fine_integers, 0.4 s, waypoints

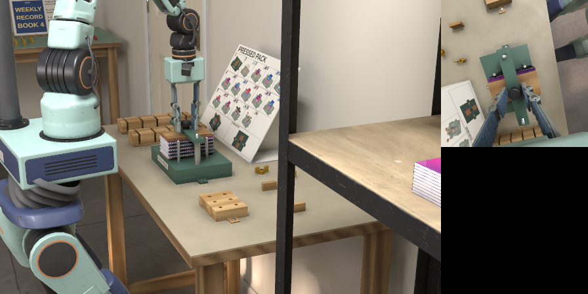R 384 117 129, 1 -1 -100, -99 13 -1, 35. Camera -421 -1491 662, 47 82 -32, 87 -49 0
38390,11670,12950,-20719,23572,-160,3539

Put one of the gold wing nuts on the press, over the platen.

38387,11666,13426,-20696,23555,-131,4552
